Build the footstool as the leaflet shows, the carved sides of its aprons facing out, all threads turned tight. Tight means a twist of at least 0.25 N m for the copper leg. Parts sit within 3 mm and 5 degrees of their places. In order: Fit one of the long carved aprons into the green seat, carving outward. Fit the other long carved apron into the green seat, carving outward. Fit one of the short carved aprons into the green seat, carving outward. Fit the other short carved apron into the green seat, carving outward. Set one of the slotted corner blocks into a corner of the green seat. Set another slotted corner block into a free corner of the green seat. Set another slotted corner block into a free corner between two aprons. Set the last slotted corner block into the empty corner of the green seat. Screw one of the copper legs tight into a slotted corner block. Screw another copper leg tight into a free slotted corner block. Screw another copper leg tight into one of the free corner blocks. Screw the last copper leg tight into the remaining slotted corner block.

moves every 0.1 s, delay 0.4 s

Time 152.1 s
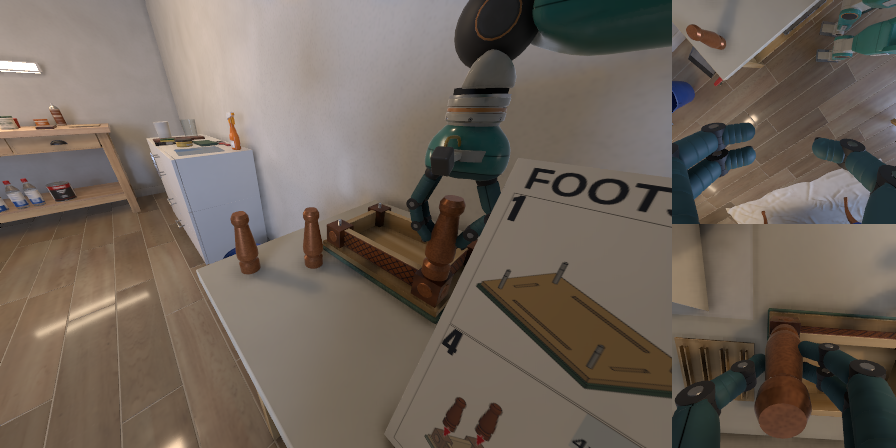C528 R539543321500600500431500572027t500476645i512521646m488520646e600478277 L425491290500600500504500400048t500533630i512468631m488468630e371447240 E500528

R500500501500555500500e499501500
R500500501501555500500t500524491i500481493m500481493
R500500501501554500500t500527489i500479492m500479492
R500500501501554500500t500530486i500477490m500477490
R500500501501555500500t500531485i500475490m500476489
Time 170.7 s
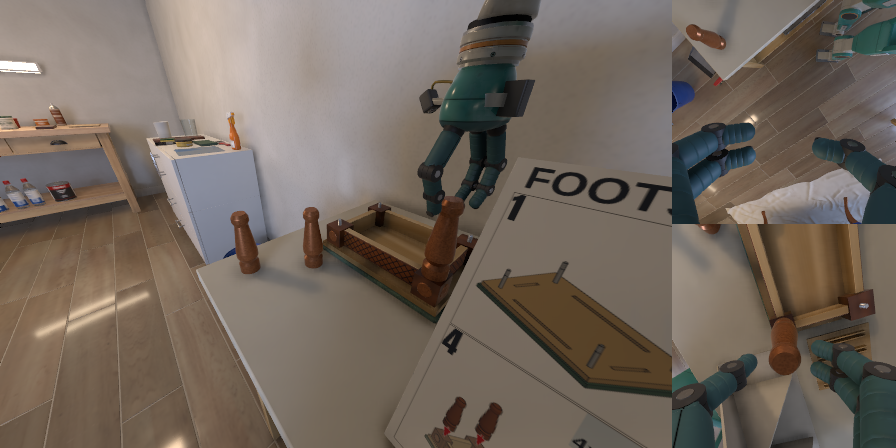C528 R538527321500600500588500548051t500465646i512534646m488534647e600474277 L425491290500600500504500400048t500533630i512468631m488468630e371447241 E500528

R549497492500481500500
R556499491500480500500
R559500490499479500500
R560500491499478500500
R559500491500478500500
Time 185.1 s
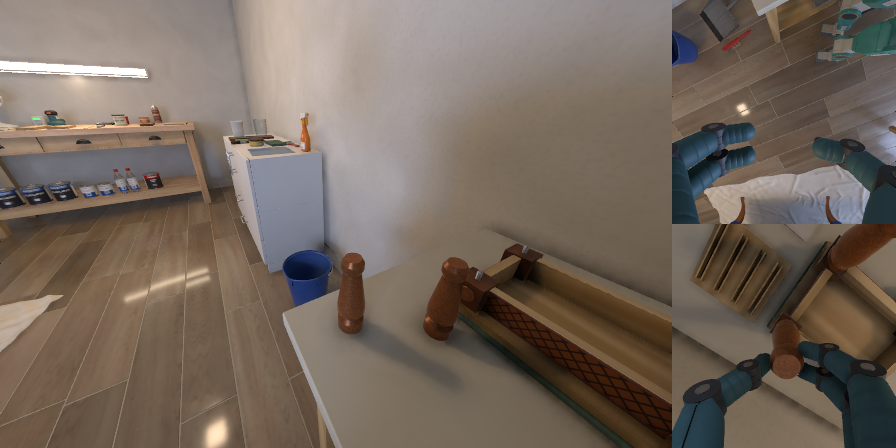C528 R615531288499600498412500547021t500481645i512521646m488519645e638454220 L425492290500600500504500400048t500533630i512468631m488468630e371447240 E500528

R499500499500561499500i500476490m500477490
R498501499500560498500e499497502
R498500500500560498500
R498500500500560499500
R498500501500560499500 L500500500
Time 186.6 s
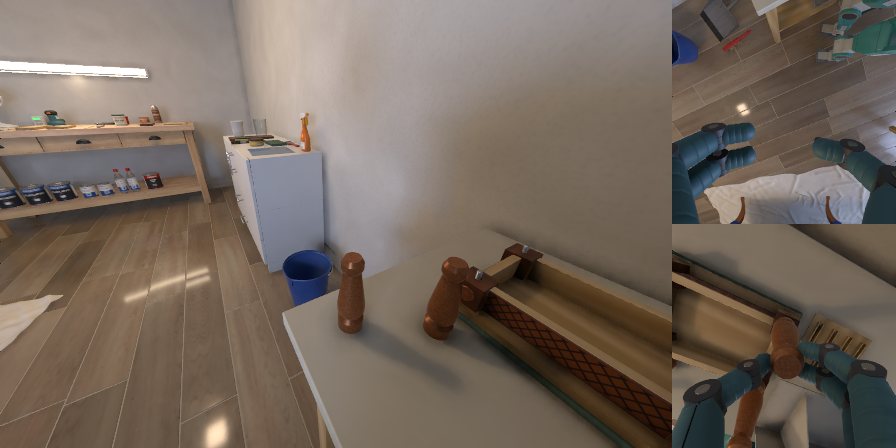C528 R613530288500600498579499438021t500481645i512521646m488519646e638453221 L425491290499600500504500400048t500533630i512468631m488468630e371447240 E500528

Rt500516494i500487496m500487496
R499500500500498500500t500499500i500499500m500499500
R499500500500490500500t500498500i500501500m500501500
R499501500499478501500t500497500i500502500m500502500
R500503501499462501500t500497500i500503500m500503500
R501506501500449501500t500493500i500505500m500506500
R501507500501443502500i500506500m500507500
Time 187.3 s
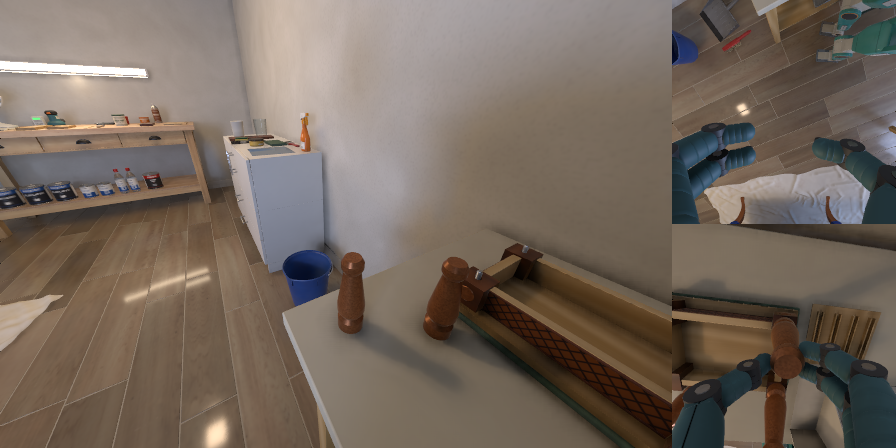C528 R613530289500600498564499423023t500481645i512522646m488520646e638454221 L425491290499600500504500400048t500533630i512468631m488468630e371447240 E500528

R501507499500442502500t500495500i500502500
R501507499500441501500m500502500e500499501
R500507500500441501500
R501506501500441501500i500499500m500499500
R501507500500441501500
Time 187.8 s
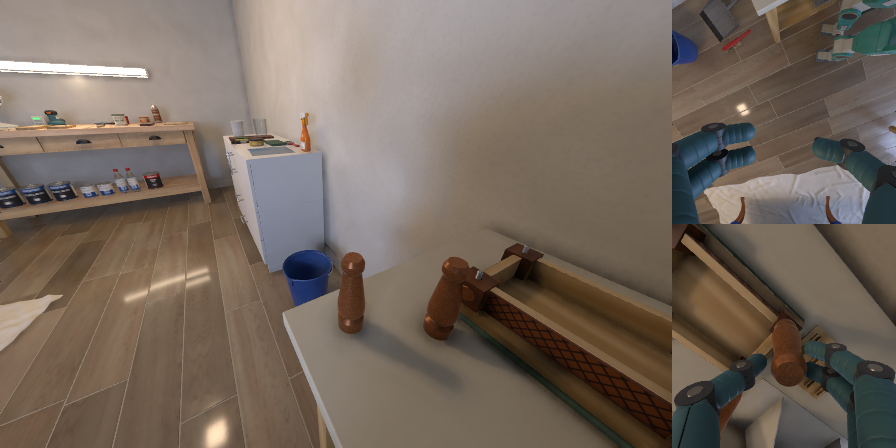C528 R613533289500600499599500485037t500474645i512528646m488526647e638454221 L425491290500600500504500400048t500533630i512468631m488468630e371447240 E500528

R501506499501442501500
R501507499500442501500
R501507500500442501500
R500507500500441501500
R500506500500442500500
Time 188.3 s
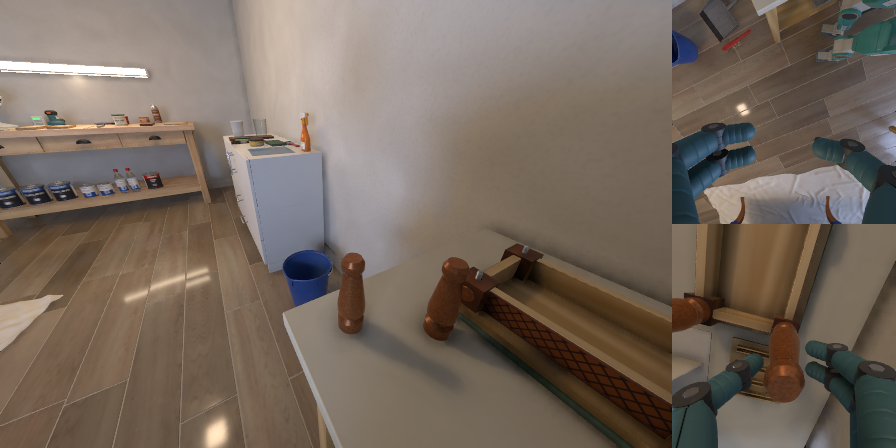C528 R614536289500600499559501581040t500471645i512528646m488528647e638455221 L425492290500600500504500400048t500533630i512468631m488468630e371447240 E500528

R500506500500441500500
R501507500500441501500
R501507499500441501500
R500504500500441500500e500498502
R500501500500442500500
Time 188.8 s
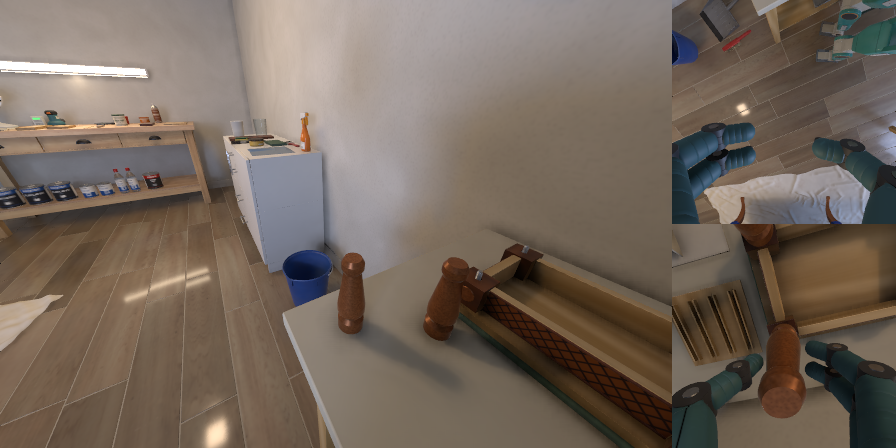C528 R614540288500600499457500590040t500471645i512528646m488528647e639457222 L425492290500600500504500400048t500533630i512468631m488468630e371447240 E500528

R500500500500442500500
R501498500500442500500
R500501500499441500500
R500501500499442501500
R500500500500442501500
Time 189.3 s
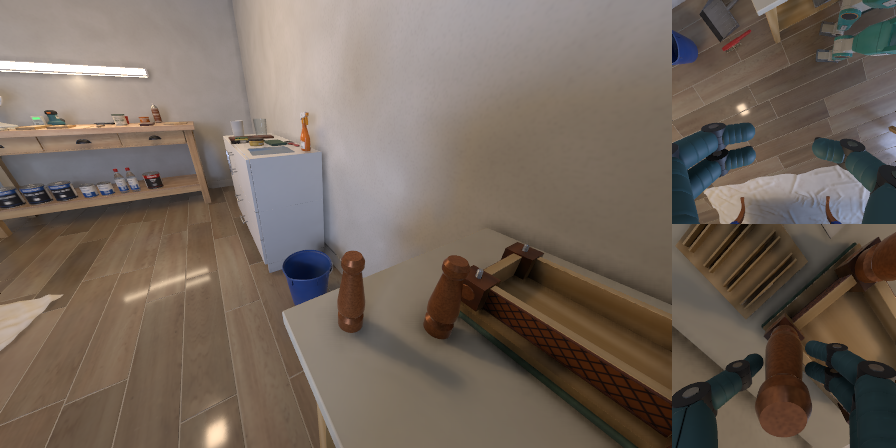C528 R614542288500600499400500504040t500471645i512528646m488528647e639456222 L425491290500600500504500400048t500533630i512468631m488468630e371446241 E500528

R500500500500441500500
R500500500500441500500
R500500500500445500500
R500500500500466500500
R500500500500487500500
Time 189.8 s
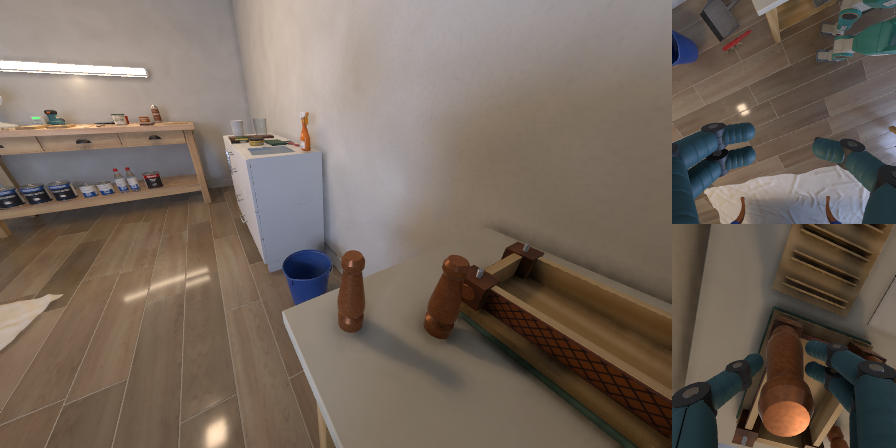C528 R614541288500600500449500414040t500471645i512528646m488528647e639457222 L425491290500600500504500400048t500533630i512468631m488468630e371446241 E500528

hold
hold
Rt500504500i500496500m500496500
R500500500500501500500t500505500m500495500
Ri500495500m500495500
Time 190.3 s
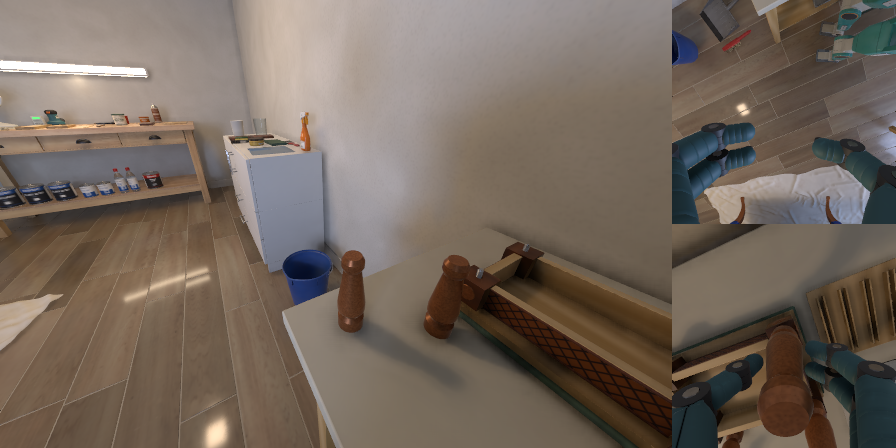C528 R614542288500600500521500402040t500471645i512528646m488528647e639457222 L425491290500600500504500400048t500533630i512468631m488468630e371446241 E500528

Rt500505500i500495500m500495500
Rt500499500i500496500m500495500
R500500500500501500500t500501500i500501500m500499500
Rt500513496i500492498m500491497
R500500500500503500500t500526490i500483494m500482493
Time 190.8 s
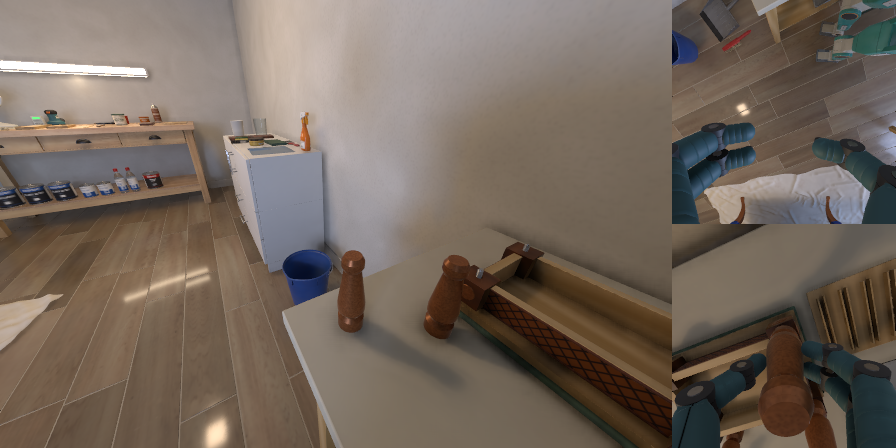C528 R614541288500600500520500402031t500475645i512524646m488524647e639457222 L425491290500600500504500400048t500533630i512468631m488468630e371446241 E500528

R500500500500512500500t500533484i500475490m500475490
R500500499500524500500t500531484m500475490
R500500499500539500500t500531484i500475490m500474489
R500500499500551500500i500476490
R500500499500557500500
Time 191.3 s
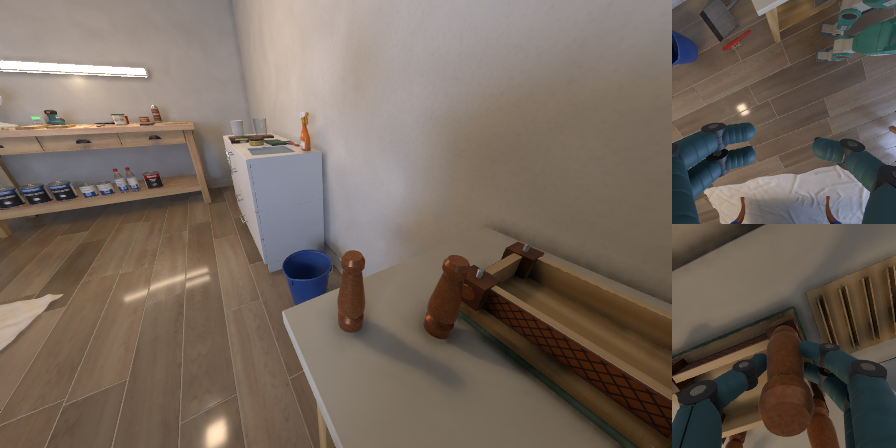C528 R614541288500600500516500401027t500478645i512521646m488522646e639457222 L425491290500600500504500400048t500533630i512468631m488468630e371446241 E500528

R499500500500558500500
R499500500500558500500
R499500500501558500500
R499500500501558499500e500496501
R499500500500558499500
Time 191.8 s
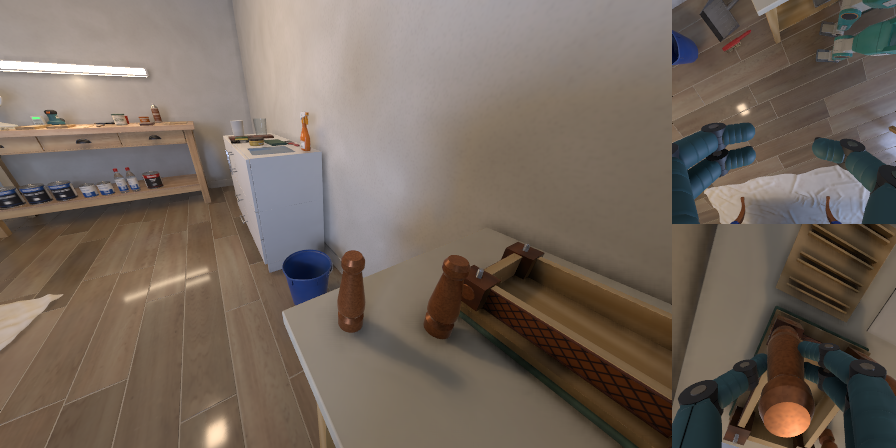C528 R615542288500600500438500422026t500478645i512521646m488521646e639457222 L425491290500600500504500400048t500533630i512468631m488468630e371446241 E500528

R499500501500558500500
R499500501500558500500
R500500501501558500500
R500500501501558499500
R500500501500558499500
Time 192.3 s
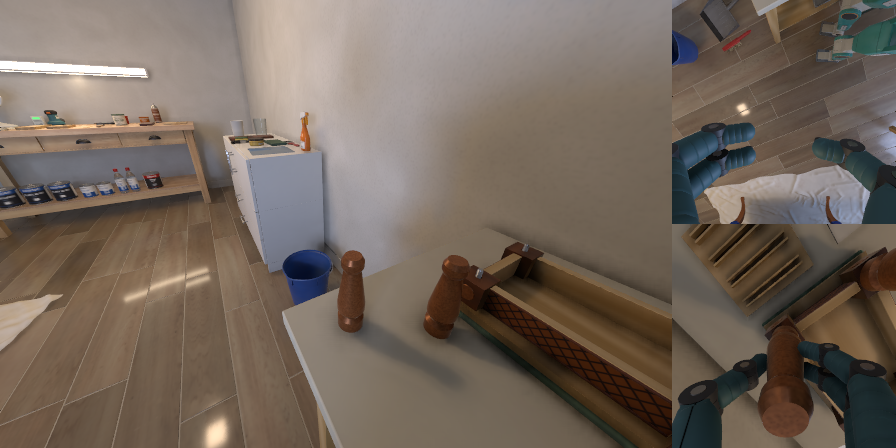C528 R614542288500600499402500518026t500478645i512521646m488521646e639457222 L425491290499600500504500400048t500533630i512468631m488468630e371446241 E500528

R500500502500558500500
R500500502501558500500
R501500502501558499500
R501500502500558499500
R501500501500558500500
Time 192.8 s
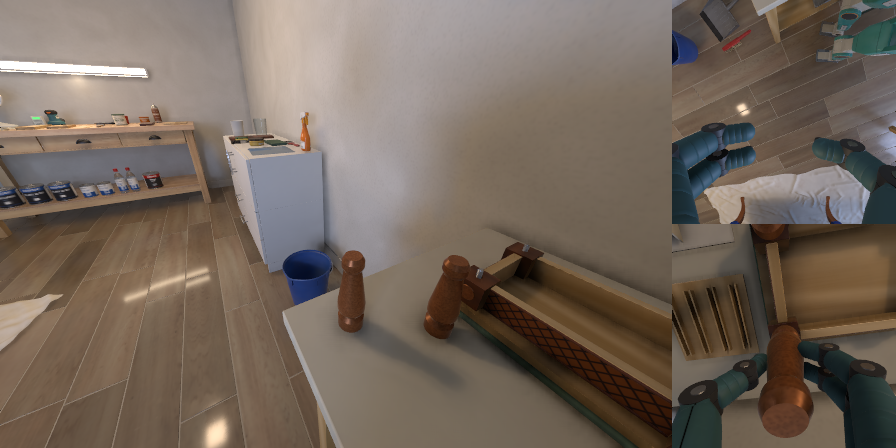C528 R614542288500600500468500595026t500478645i512521646m488521646e639457222 L425491290500600500504500400048t500533630i512468631m488468630e371446241 E500528

R501500501500558500500
R501500501500558499500
R501500501500558499500
R502500501501558499500e500496501
R502500500501558500500
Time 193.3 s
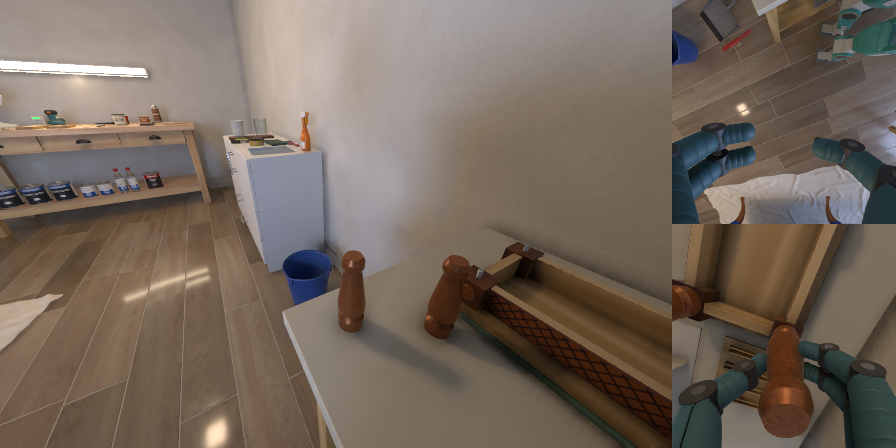C528 R614542288499600500568500574026t500478645i512521646m488521646e639457222 L425491290500600500504500400048t500533630i512468631m488468630e371446241 E500528

R501500500500558500500
R501500500500558500500
R501500500500555499500
R501500499500534499500
R501500499500513500500
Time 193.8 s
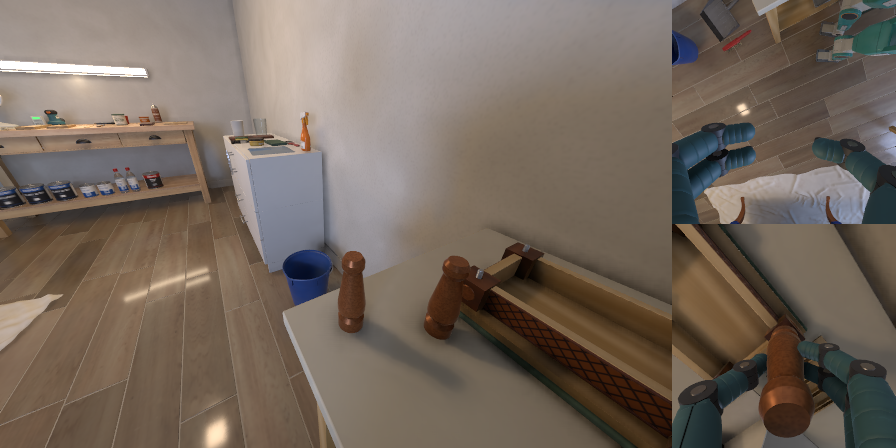C528 R614542288500600501597500477026t500478645i512521646m488521646e639456222 L425491290500600500504500400048t500533630i512468631m488468630e371446241 E500528

hold
hold
Rt500524489i500482494m500480493
R501500499500497500500t500509497i500494498m500493498
R501500499500489500500t500499500i500501500m500501500
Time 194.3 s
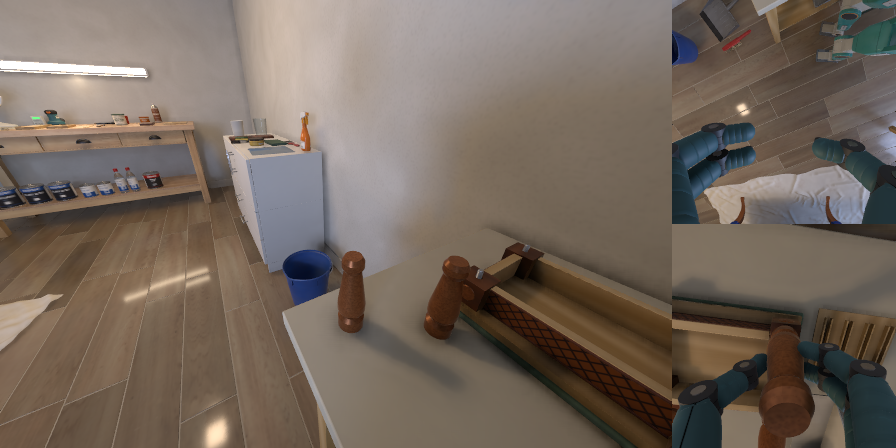C528 R614542288500600500564500423026t500478645i512521646m488521646e639457222 L425491290500600500504500400048t500533630i512468631m488468630e371446241 E500528

R500500500499478500500t500498500i500502500m500502500
R500500500499463500500t500498500i500503500m500504500
R500501500500449500500t500497500i500504500m500504500
R500500500500443500500
R500500500500441500500m500502500
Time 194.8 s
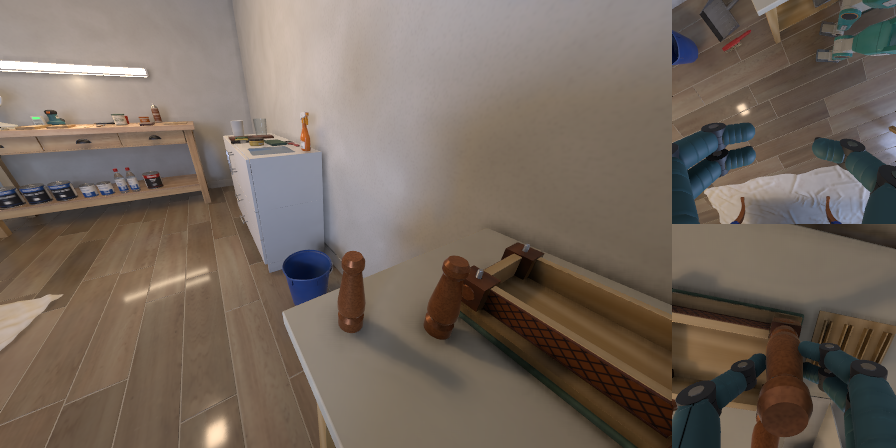C528 R614542288500600501572500431030t500475645i512522646m488522646e639456222 L425491290500600500504500400048t500533630i512468631m488468630e371446241 E500528

R500500500500441501500
R500500500499442501500i500501500m500501500
R500500500500441500500t500499500i500502500m500501500
R499500500500441500500
R500500500500442500500
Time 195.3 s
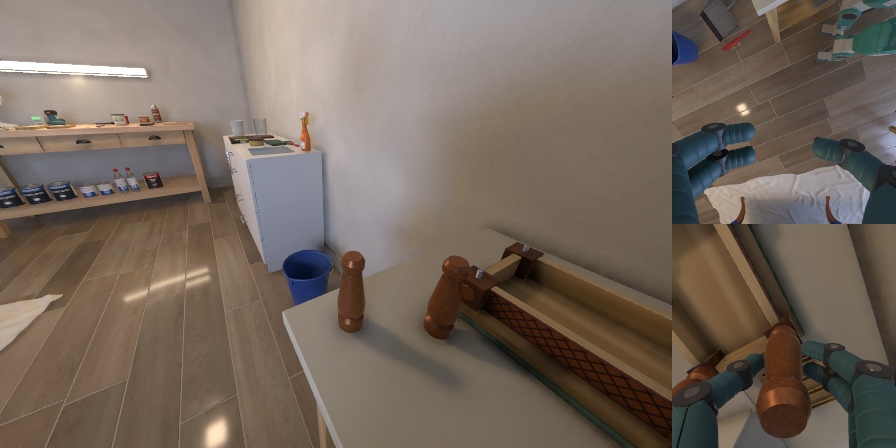C528 R614542288500600501598500519037t500472645i512526646m488527646e639457222 L425491290500600500504500400048t500533630i512468631m488468630e371446241 E500528

R500500501499442500500e499498502 Le500501500
R500500500499441500500
R500499501500441501500
R500502499499441501500
R500500500500442500500
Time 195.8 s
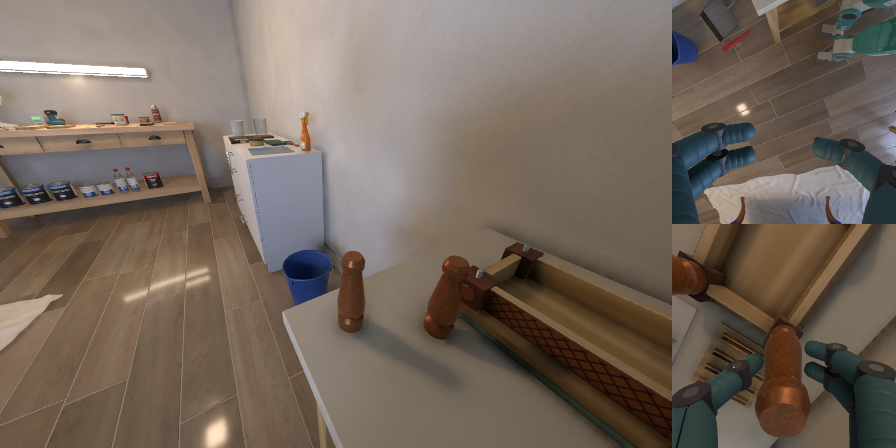C528 R614542288500600500530500596039t500471645i512528646m488527647e639457222 L425491290500600500504500400048t500533630i512468631m488468630e371446241 E500528

R500500500500442500500
R500500500500442500500
R500500500500441500500
R500500500499441500500
R500500500499442500500
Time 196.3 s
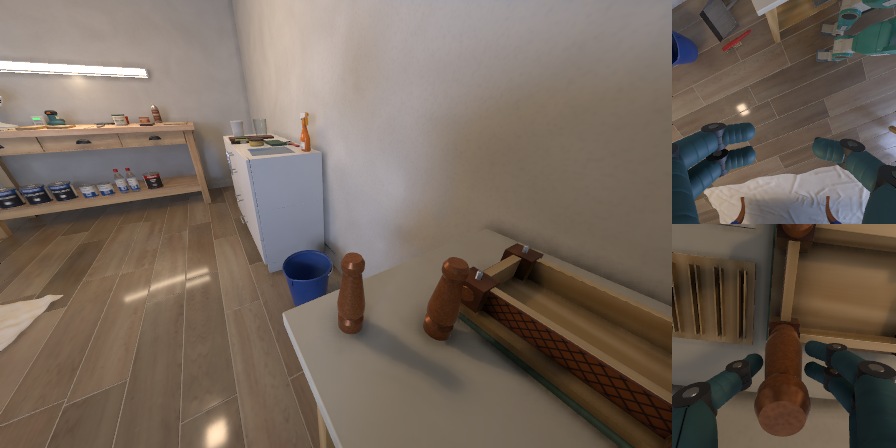C528 R614543288500600500429500571039t500471645i512528646m488527647e639458222 L425492290500600500504500400048t500533630i512468631m488468630e371447241 E500528

R500500500500442500500
R500500500500441501500
R500500500500441500500
R500500500500442500500
R500500500499442500500e499497501 Le500500500
